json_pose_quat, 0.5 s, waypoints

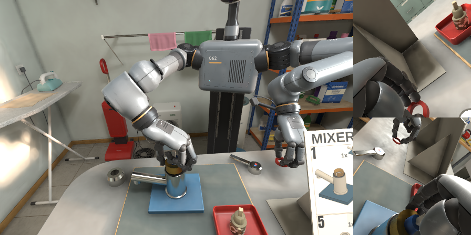R 669 -64 138, 1 1 -100, -11 99 1, 46, tips 16 11 124, 26 74 125, 6 73 125, -13 40 67. L 500 223 87, -1 0 -100, -92 -39 1, 19, tips 17 -27 123, 25 -61 123, 6 -65 124, -13 -42 57. Base. Camera 985 70 453, -82 -33 -46, -35 94 -4
{"right": {"position": [0.669, -0.064, 0.138], "rotation": [0.003, -0.056, 0.998, 0.004], "gripper": 0.046, "thumb": [0.016, 0.011, 0.124], "index": [0.026, 0.074, 0.125], "middle": [0.006, 0.073, 0.125], "ring": [-0.013, 0.040, 0.067]}, "left": {"position": [0.500, 0.223, 0.087], "rotation": [0.002, 0.833, -0.553, -0.002], "gripper": 0.019, "thumb": [0.017, -0.027, 0.123], "index": [0.025, -0.061, 0.123], "middle": [0.006, -0.065, 0.124], "ring": [-0.013, -0.042, 0.057]}, "base": [0.000, 0.000, 0.000]}

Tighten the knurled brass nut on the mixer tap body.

{"right": {"position": [0.667, -0.065, 0.136], "rotation": [0.006, 0.383, 0.924, 0.005], "gripper": 0.028, "thumb": [0.018, 0.025, 0.122], "index": [0.026, 0.068, 0.123], "middle": [0.006, 0.067, 0.123], "ring": [-0.013, 0.040, 0.062]}, "left": {"position": [0.499, 0.223, 0.087], "rotation": [0.001, 0.833, -0.553, -0.002], "gripper": 0.005, "thumb": [0.019, -0.039, 0.119], "index": [0.024, -0.056, 0.122], "middle": [0.006, -0.057, 0.121]}}
